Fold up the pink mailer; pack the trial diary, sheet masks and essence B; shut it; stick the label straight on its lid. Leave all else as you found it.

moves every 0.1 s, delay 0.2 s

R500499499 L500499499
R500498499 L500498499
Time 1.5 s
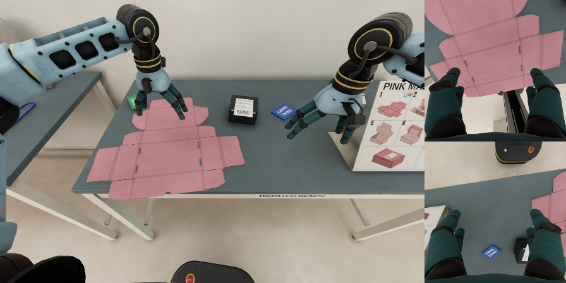C549 R571579328500600500401500515112t519434631i519566631m481566631r481434631e615536266 L464581355500600500599500485112t519566631i519434631m481434631r481566631e409536303 E508549

R500493499e499493501 L500493499e501493501
R500485499e499486501 L500485499e501486501
R500476499e499477501 L499476499e501478501
R500469498e499472501 L499469498e501472501
R499464498e498468502 L499464498e502468501
R499465499e499468502 L500464499e502468501
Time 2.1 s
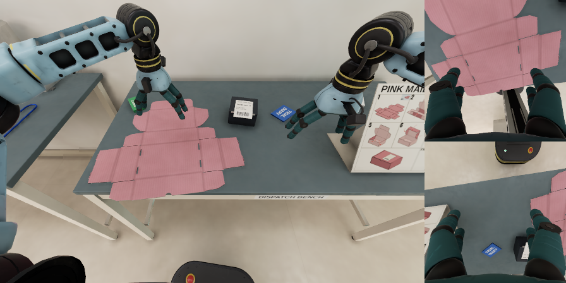C549 R571578328500600500401500515112t519434631i519566631m481566631r481434631e615534266 L464581355500600500599500485112t519566631i519434631m481434631r481566631e409535303 E508549

R500465499e499468502 L500465499e502468501
R500468499e499469501 L500468499e502469501
R500471499e499471501 L500471499e501471501
R500471499e499471501 L500471499e501471501
R500470499e499471501 L500470499e501471501
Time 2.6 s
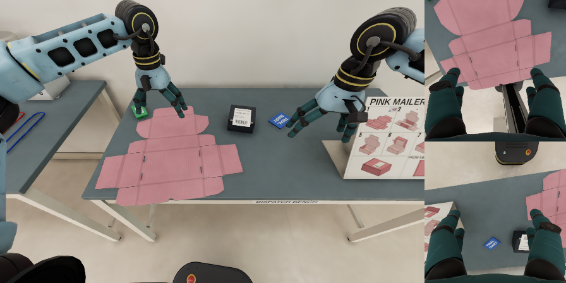C549 R571577328500600500401500515112t519434631i519566631m481566631r481434631e615534266 L464579355500600500599500485112t519566631i519434631m481434631r481566631e409535303 E508549

R500469499e499471501 L500470499e501470501
R500470499e499471501 L500470499e501471501
R500470499e499471501 L500470498e501471501
R500474499e500472501 L500473498e501472501
R499479499e500475501 L500479499e500476501
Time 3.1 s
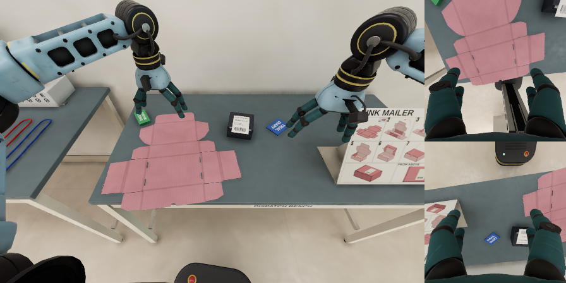C549 R571577328500600500401500515112t519434631i519566631m481566631r481434631e615534266 L464579355500600500599500485112t519566631i519434631m481434631r481566631e409535303 E508549

hold
L499494499
hold
hold
R500498498
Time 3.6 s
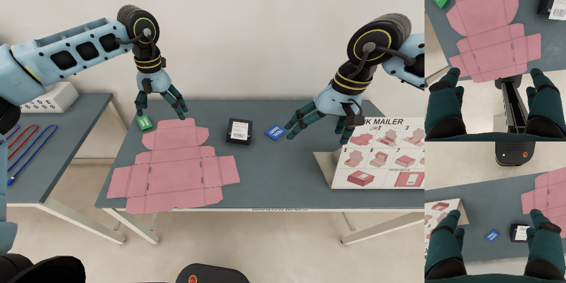C549 R571579328500600500401500515112t519434631i519566631m481566631r481434631e615536266 L464582355500600500599500485112t519566631i519434631m481434631r481566631e409537303 E508549

hold
hold
B500501501
B499508505
B497522512
B494537521
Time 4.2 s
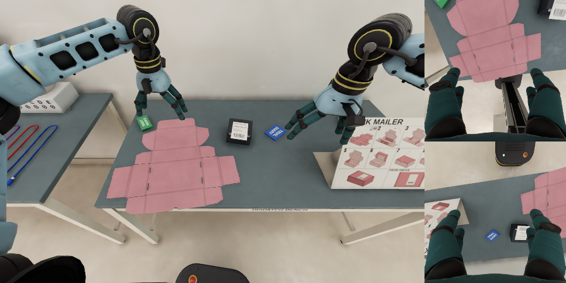C549 R571579327500600500401500515112t519434631i519566631m481566631r481434631e614536266 L464581355500600500599500485112t519566631i519434631m481434631r481566631e407537303 E508549

B492549527
B491554531
B491554531
B492548528
B494537521
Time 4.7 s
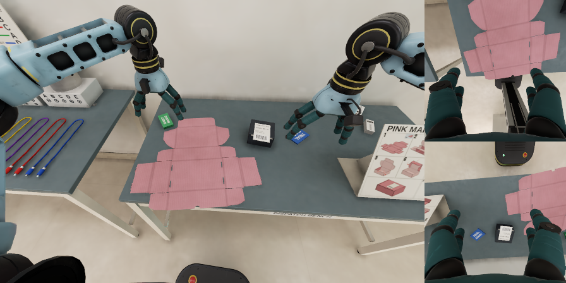C549 R570579327500600500401500515112t519434631i519566631m481566631r481434631e613536267 L464582355500600500599500485112t519566631i519434631m481434631r481566631e405537301 E508549

B497521512
hold
hold
hold
hold
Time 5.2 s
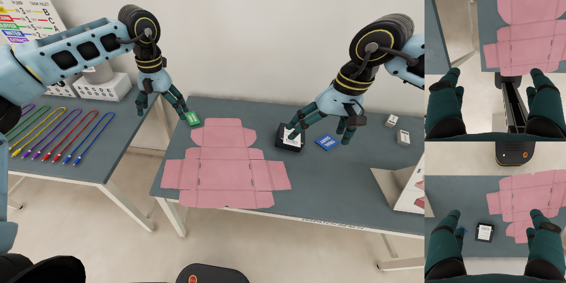C549 R572579327500600500401500515112t519434631i519566631m481566631r481434631e617536266 L465581355500600500599500485112t519566631i519434631m481434631r481566631e411537303 E508549

hold
hold
hold
hold
hold
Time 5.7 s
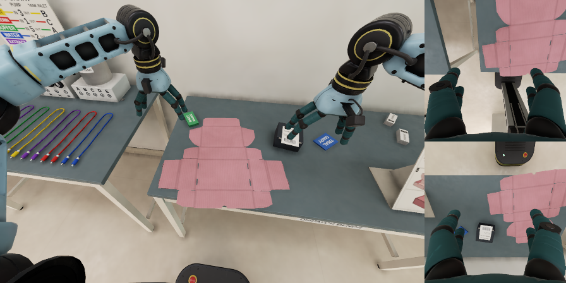C549 R571579327500600500401500515112t519434631i519566631m481566631r481434631e616536266 L464581355500600500599500485112t519566631i519434631m481434631r481566631e409537303 E508549

E495504
E482513
E469523
E468524
hold
